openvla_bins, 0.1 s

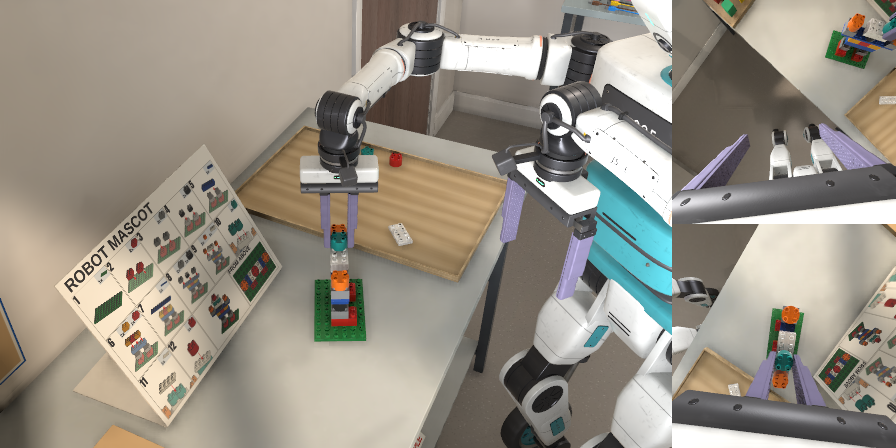R 5 27 1300, 0 78 63, -100 1 -2, 30. L 300 55 1085, 0 78 63, -42 -57 71, 128. Base. Camera 1001, 0 -78 -63

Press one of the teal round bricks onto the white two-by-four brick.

128 130 129 128 128 128 0 128 128 128 128 128 128 255 128 128 128
